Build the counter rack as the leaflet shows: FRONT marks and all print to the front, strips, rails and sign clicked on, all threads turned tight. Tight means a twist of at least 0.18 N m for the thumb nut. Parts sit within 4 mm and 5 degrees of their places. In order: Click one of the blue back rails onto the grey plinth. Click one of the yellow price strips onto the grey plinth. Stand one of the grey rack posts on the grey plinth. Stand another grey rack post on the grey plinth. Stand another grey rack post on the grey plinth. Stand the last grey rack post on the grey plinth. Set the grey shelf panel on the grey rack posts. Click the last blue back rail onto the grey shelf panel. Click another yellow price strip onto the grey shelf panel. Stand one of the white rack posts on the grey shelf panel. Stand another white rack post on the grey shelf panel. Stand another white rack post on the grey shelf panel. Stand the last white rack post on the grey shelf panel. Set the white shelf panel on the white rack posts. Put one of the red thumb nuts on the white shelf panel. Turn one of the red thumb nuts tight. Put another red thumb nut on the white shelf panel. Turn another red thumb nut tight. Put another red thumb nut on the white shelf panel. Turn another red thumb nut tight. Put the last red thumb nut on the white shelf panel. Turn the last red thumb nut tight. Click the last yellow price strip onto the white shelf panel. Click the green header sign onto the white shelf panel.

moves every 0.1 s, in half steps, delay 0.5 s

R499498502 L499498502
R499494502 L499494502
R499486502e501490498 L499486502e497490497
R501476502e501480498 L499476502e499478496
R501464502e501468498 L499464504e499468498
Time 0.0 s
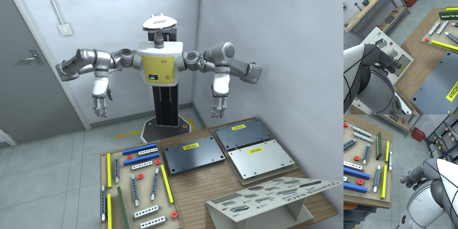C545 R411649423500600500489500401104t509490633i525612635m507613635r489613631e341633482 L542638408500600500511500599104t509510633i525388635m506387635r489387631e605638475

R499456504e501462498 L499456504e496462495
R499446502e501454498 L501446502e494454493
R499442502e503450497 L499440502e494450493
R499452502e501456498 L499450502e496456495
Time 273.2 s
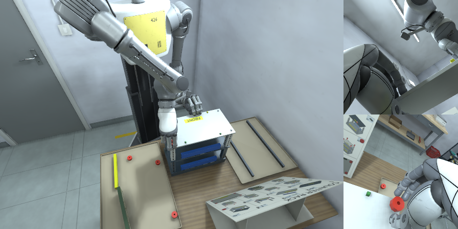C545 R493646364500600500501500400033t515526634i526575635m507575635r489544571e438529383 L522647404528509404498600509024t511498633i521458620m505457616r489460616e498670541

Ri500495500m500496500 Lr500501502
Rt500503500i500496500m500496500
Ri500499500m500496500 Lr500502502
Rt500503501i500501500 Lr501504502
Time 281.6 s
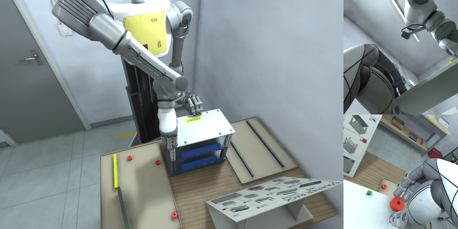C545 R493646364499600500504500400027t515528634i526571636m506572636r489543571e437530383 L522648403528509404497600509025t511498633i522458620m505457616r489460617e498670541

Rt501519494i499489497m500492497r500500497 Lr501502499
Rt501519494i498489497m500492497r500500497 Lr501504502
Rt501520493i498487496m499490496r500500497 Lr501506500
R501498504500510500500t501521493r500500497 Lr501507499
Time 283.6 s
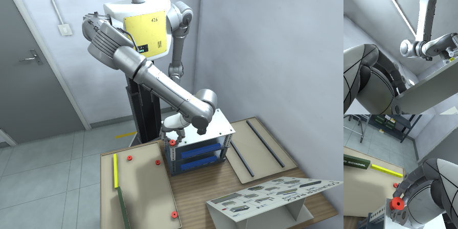C545 R494647364500600500402500521018t516533634i526569636m507566635r489546560e451553381 L522648403528509404497600509025t511498633i522458620m505457616r489457615e498670541

R496498501502606499500t500517495e418500476 Lr500501496
R496498501499606498500t500516495 Lr500501496
R497498503499608498500t500515495m500495498 Lr500501496
R497498503499608498500t500514496i498491498 Lr501502496
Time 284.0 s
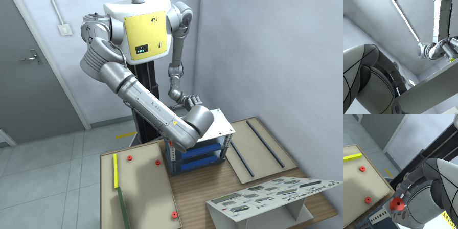C545 R494647363500600500446500584018t516533634i526568635m506566634r489546560e443562377 L522648403528509404497600509025t511498633i522458620m505457616r489459617e498670541

R497498503499608498500t499514496 Lr501503497
R497498503499608496500t499514496i498492498 Lr501504499
R497498505497608497500t499513497m500496499 Lr501505501
R497498505498608499500t499511497i499493498m500497499 Lr500506500
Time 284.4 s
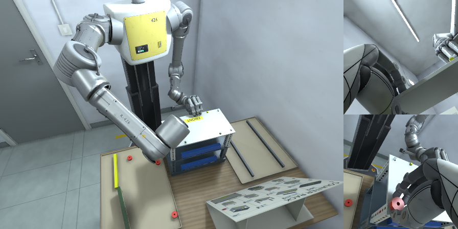C545 R494647363499600500520500598017t516533634i526568635m507566635r489546560e426561372 L522648403528509404497600509025t511498633i522458620m505457616r489458614e498670541

R500500506498606499500t499510497i499494498m500498499 Lr500506500
R502500506498576499500t499508498i499495499
R500498506498534499500t499507498m500499500 Lr499504497
Rt499508498m500498500 Lr499501496
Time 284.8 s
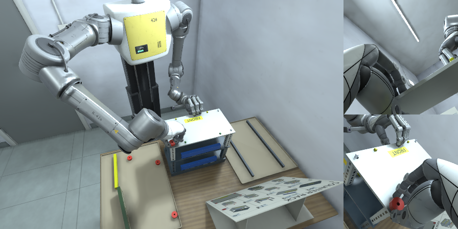C545 R493647363499600501584500555018t516533634i526568636m507566635r489546560e406556371 L522648403528509404497600509025t511498633i522458620m505457616r489458614e498670541

Rt499508498 Lr500499497
Rt499506498i499495498r500500501 Lr500498498
Rt499503499i500498499m500499499 Lr500499497
R501498504500496500500t500499500i500501500m500501500r500500499 Lr500500497
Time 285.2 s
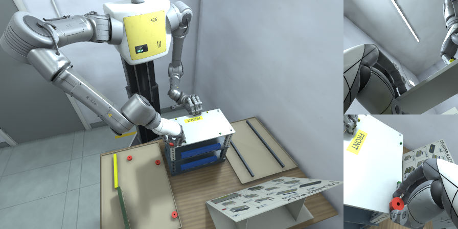C545 R493647363500600500600500494018t516533634i526568636m507566635r489546560e401544373 L521647404528509404498600509024t511498633i522458620m505457616r489460617e498670541

R501496504500482500500r500500499 Lr500501498
R501496504500464500500i500501500m500501500 Lr501502501
R501496504500438500500t500499500i500501500m500502500e495548489 Lr501504501
R501496502500412500500t500498500i500502500m500502500 Lr501506500
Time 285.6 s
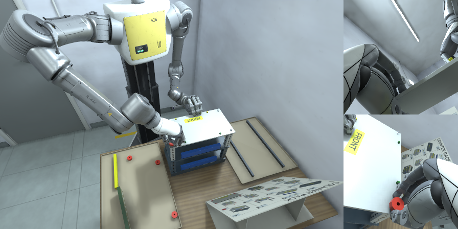C545 R493647363500600500600500494019t516532634i526568636m507566635r489546561e401542374 L521648403528509404497600509025t511498633i522458620m505456616r489457615e498670541

R502496501500398500500t499495500i500506500m500507500r500499502 Lr500507500
R502496501500396500500t499495500i499506500m500508500r500499506 Lr500507498
R505496503500394500500i499503500m500505500r500498508 Lr500505497
R505496503500394500500t500499500m500501500r500498507 Lr499504494
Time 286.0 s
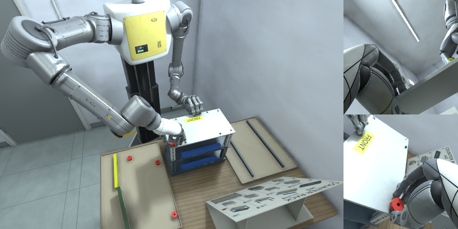C545 R493646363500600500599500512022t515531634i526570636m507568635r489546560e400546373 L521648403528509404497600509025t511498633i522457620m505457616r489457614e498670541

R504498505501394502500r500499505 Lr499501496
R504498505499394502500e613518514 Lr500499497
R504498505499394502500r500500502 Lr500498497
R504498505497394503500 Lr500499497
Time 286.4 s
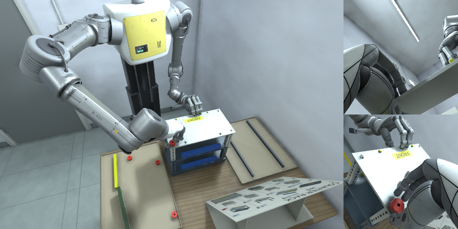C545 R493646363501600500566500575033t515526634i526576636m507576635r489545564e406557371 L521647403528509404498600509025t511498633i522458620m505457616r489460617e497671541

R502498506497394503500 Lr500501498
R501496504497394503500 Lr501503500
R501498504497394503500e568468532 Lr501504501
R501498504496392501500 Li500501499r501506500
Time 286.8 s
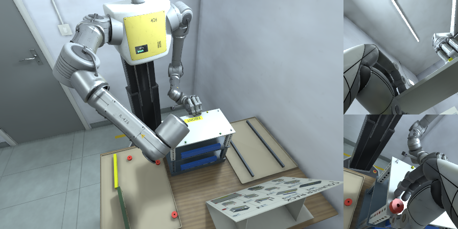C545 R493646363502600501495499600034t514526634i525575636m507576635r489544570e426562371 L521648403528510404497600509025t511498633i522458620m505457616r489458615e498670541

R501498504496392501500 Lr501507500
R499500502498394501500 Lr500507499
R498500501498394501500 Lr500506497
R499500498498394501500 Lr499504494
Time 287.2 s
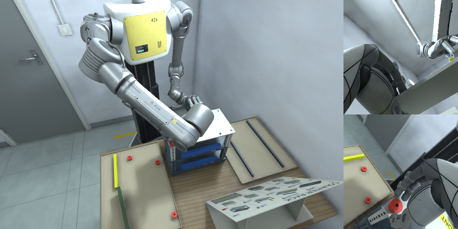C545 R494646364501600501427500568034t514526634i525575636m507576635r489543571e442562376 L522648403528509404497600509025t511498633i522457621m505456616r489457614e498670541

R500500500496392501500 Lr499500496
R499500502498394501500e486444510 Lr500498498
R499500502498394499500 Lr500498497
R499500502499394498500 Lr500499497
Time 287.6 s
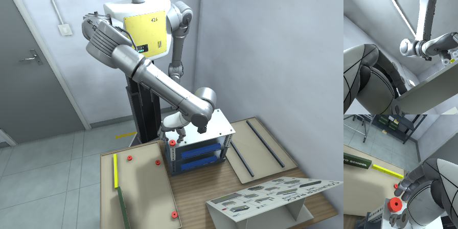C545 R494646364501600501400501498034t514526634i525575636m507576635r489543571e450552381 L522647404528509404497600509025t511498633i522458620m505457616r489460618e498670541

R497500503500394500500 Lr500501497
R496498501500396500500 Lr501502500
R499500502499426498500e459478495 Lr501503502
R499498502499468498500 Lr501506500
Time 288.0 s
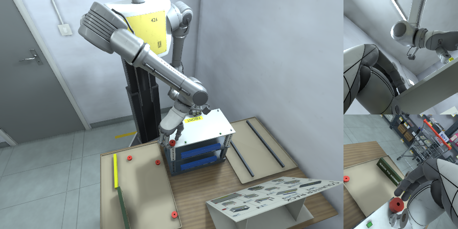C545 R493646364499600501430500429034t514526634i525575636m507576635r489543571e448541383 L522648403528509404497600509025t511498633i522458620m505457616r489458615e498670541

Lr500507500
hold
Lr500506498
Lr499504495
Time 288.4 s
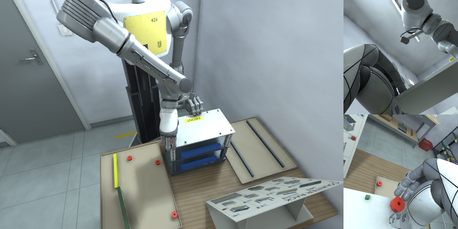C545 R493647364499600500498500400034t514526634i525575636m507576635r489543571e438533382 L522648403528509404497600509025t511498633i522457620m505456616r489457613e498670541

Rt500502500i500496499m500497500 Lr499502495
Rt501505500i500493499m500495500 Lr500499497
Rm500495500 Lr500499497
Rt501504500i500496500m500495500 Lr500499497
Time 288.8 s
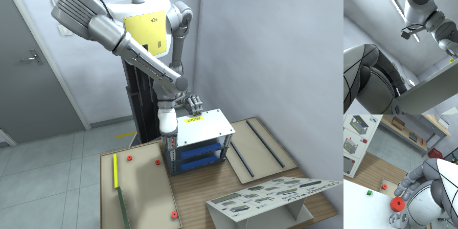C545 R493647364499600500504500400034t514526634i525575636m507576635r489543571e436531382 L522648404528509404497600509025t511498633i522458620m505457616r489460617e498670541

Rt501504500i500501500m500496500 Lr500501497
Rt500501500i500499500m500499500 Lr501502498
Rt501512496i499493498m500495497r500500498 Lr501503501
Rt502520493i498488496m499491495r500500497 Lr501505501
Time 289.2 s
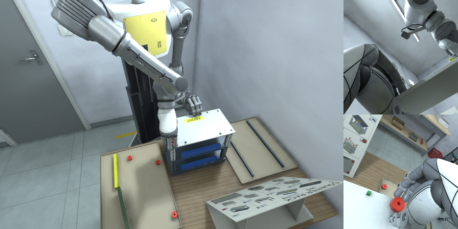C545 R493647364500600500504500400026t515529634i525570635m507572635r489543571e436531382 L522648403528509404497600509025t511498633i522458620m505457616r489458615e498671540

Rt501519494m499491496r500500497 Lr500507500
R501498502t501519494i498488497m500490497r500500497 Lr500507499
R501498502500504500500t501520494i499487497m500491497r500500497 Lr500506497
R501498502500514500500t501520493i499487496r500500497 Lr499505495
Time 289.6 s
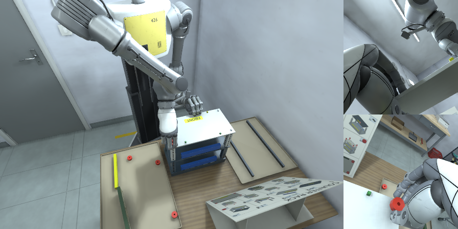C545 R493647364500600500504500400021t515532634i526570635m507569636r489543571e436531382 L522648403528509404497600509025t511498633i522457620m505457616r489457613e498671541

R501498502500534500500t501519493r500501497 Lr499502495
R502498501500568500500t501517494i498489496m500493497r500501497 Lr500500497
R503498503500594500500t501516495i498490497r500501497 Lr500499497
R503498503500606500500t501518494 Lr500499497
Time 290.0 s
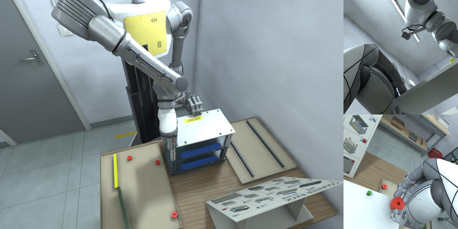C545 R493647364500600500504500400017t516534633i525569635m507566635r489544567e436531382 L522647404528509404497600509025t511498633i522458620m505457616r489460617e498670541

R501498504500608500500t501518494r500501498 Lr500500497
R501498504500608500500t501518494e540552501 Lr501502498
R501498502500608500500t501517495r500502499 Lr501503500
R501500502500608500500t501517495 Lr501505501
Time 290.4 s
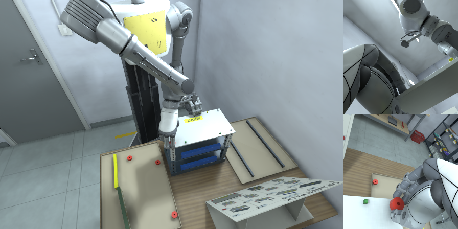C545 R493647363500600500469500405017t516534634i526568635m507566634r489544563e440534382 L522648403528509404497600509025t511498633i522458620m505457616r489458615e498671541

R501500502502608499500t501517495m499494498 Lr500506500
R500498500502608499500t501516495 Lr500507500
R498498501502608499500t500515495i498491497 Lr500506498
R498500501500606500500t500515495m500495498 Lr499505496
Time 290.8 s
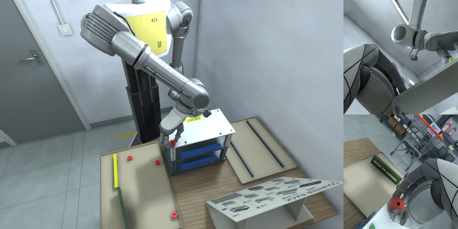C545 R494647364500600500411500454017t516534634i526568635m507566635r489546561e449543383 L522648403528509404497600509025t511498633i522457620m505456616r489457613e498670541

R498500501500606500500t500514496e463538480 Lr499503495
R498498501499606498500t500515495 Lr500500496
R498498501499608498500t500517495i498490497m500494498 Lr500499497
R496498501501608498500t500517495 Lr500499497
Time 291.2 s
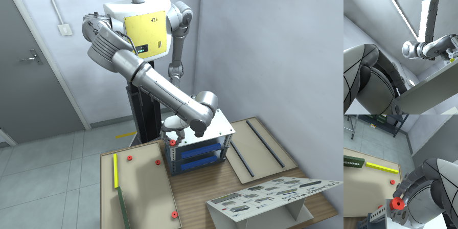C545 R494647364500600500405500531017t516534634i526568635m506566635r489547560e450555380 L522648404528509404497600509025t511498633i522458620m505457616r489459617e498670541

R496498501501608498500t500517495 Lr500501497
R497498503499608498500t500517495i499490497e403488481 Lr501502498
R497500503499608498500t500516495m500495498 Lr501503499
R499498502499608498500t500515495i499491497 Lr501505501
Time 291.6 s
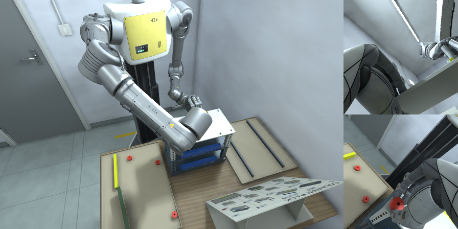C545 R494647363500600500454500589018t516533634i526568635m506566635r489547560e442563376 L522648403528509404497600509025t511498633i522458620m505457616r489458615e498670541

R497498503499606498500t500515495 Lr500507500
R497498505499606498500t500514495m500496498
R499498504498608499500t500515495
R500498506498608499500t500517495i498490497m500495498 Lr499505496
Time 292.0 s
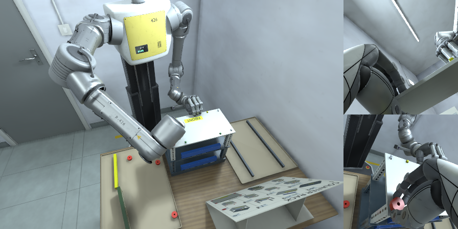C545 R494647363499600500530500595018t516533634i526568635m507566635r489547560e423563371 L522648403528509404497600509025t511498633i522457620m505456616r489457613e498670541

R500498506497594497500t500521493i498488496m500492497 Lr499503495
R500498506497556497500t501523492i498487496 Lr500501496
Rt501522493 Lr500499497
Rt501521493m499492497 Lr500499497
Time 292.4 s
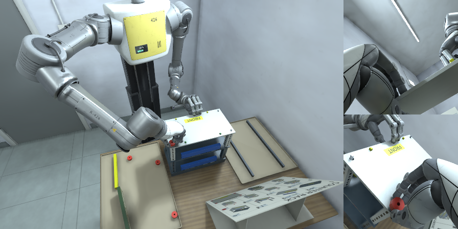C545 R493647363499600501589501546018t516533633i526568635m507566635r489547560e403557371 L521648403528509404498600509025t511498633i522458620m505457616r489460617e498670541

Rt500520493i497488496m499493497 Lr500500497
Rt500518494i497489496m499494497 Lr501502498
Rt500509498i499494499m500497499 Lr501503500
R501496504500496500500t500501500i501500500m501500500 Lr501505501
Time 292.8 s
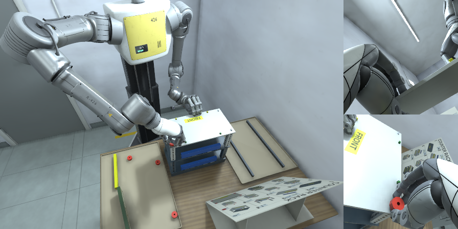C545 R493647363500600500600500493017t516534633i526568635m507566635r489547560e401544373 L522648403528509404497600509025t511498633i522458620m505457616r489458615e498670541

R501496504500486500500t500499500i501500500m501500500 Lr500506500
R501496502500470500500i500501500m500501500 Lr500507500
R502496501500444500500m500501500 Lr500506498
R502496501500418500500t500500499i500501500m500502500e511560486 Lr499505496
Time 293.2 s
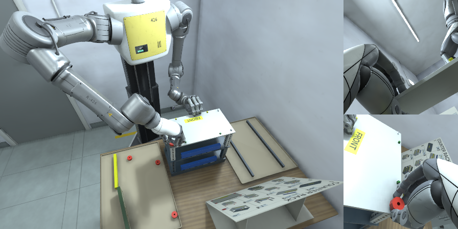C545 R493647363500600500600500494017t516534634i526568635m506566634r489547560e401543374 L522648403528509404497600509025t511498633i522457620m505456616r489457613e498670541

R502496501500402500500t499496500i500505500m500505500 Lr499502495
R503496503500396500500t499494500i500506499m500508500r500498505 Lr500499497
R504498505501394502500i499504500 Lr500498497
R504496505501394502500t500498500i499501500m500503500r500499506 Lr500499497
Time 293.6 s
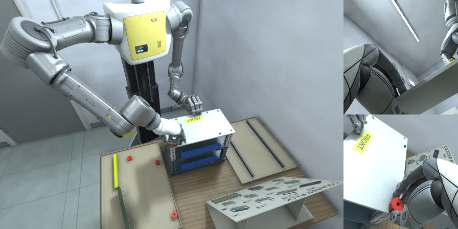C545 R493646363500600500600500510021t515532634i527570636m507568635r489547560e399546373 L521647403528509404497600509025t511498633i522458620m505457616r489460617e498670541

R504494505501396502500r500499506 Lr500500497
R501496504499396502500 Lr501502499
R501498504499396502500r500499503 Lr501503501
R504498505499394502500r500499502e604506526 Lr501505501
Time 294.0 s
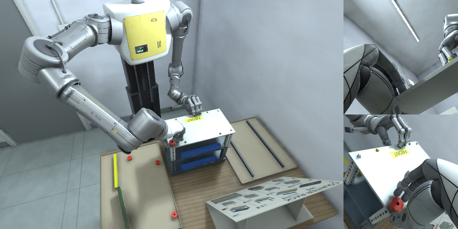C545 R493646363501600500569500572031t515527634i526575635m507574635r489546563e404558370 L521648403528510404497600509025t511498633i522458620m505457616r489458615e498670541

R504498505497394503500 Lr500507500
R502498506497396503500
R501500504497396503500e569474529 Lr500507497
R501500502496394501500 Lr499505495
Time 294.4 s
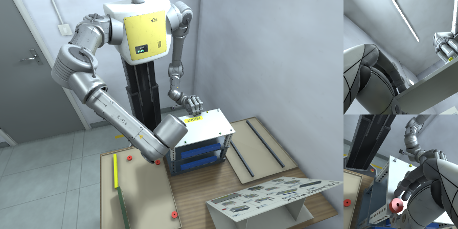C545 R493646363502600501500499600033t515526634i526575635m507576635r489544570e424563371 L522648403528509404497600509025t511498633i522457620m505456616r489457613e498670541

R500498500496394501500 Lr499503495
R499500502498394501500 Lr500500496
R499500502498394501500 Lr500499497
R499500502496394501500 Lr500500496
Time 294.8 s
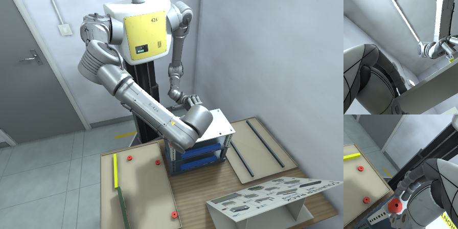C545 R494646364501600501432500573033t515526634i526575635m507576635r489543571e441563376 L522648404528509404497600509025t511498633i522458620m505457616r489459617e497670541

R499498502496396501500e500444515
R499498502498396501500 Lr501502498
R498498501500396500500 Lr501504500
R498500501500396500500 Lr501505501
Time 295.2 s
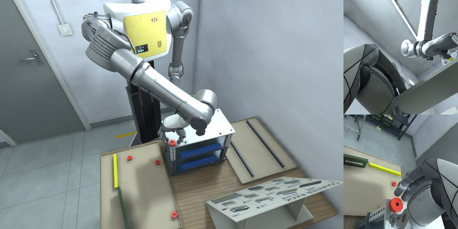C545 R494646364501600502400501505033t515526634i526575635m507576635r489543571e449554380 L522648403528509404497600509025t511498633i522458620m505457616r489458615e498670541

R496500501499396498500 Lr501507500
R496500501499396498500e451460496 Lr500506500
R499500502499418498500 Lr500506498
R499500502500460500500 Lr499504495
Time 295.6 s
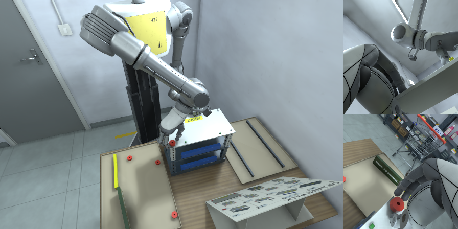C545 R494646364500600501425500434033t515526634i526575635m507576635r489543571e448543382 L522648403528509404497600509025t511498633i522457620m505456616r489457613e498670541

R501500502500490500500 Lr499501496
Lr500499497
Lr500499497
Lr500499497
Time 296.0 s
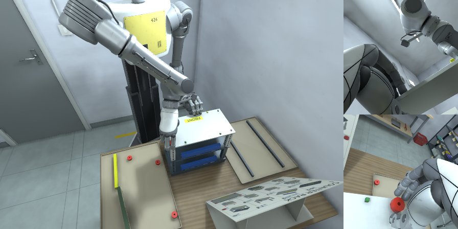C545 R493647364499600500490500401033t515526634i526575635m507576635r489543571e439534382 L522647404528509404498600509025t511498633i522458620m505457616r489460617e498670541

R499496502 Lr500501497
Lr501502499
Lr501503501
R501498502 Lr501505501
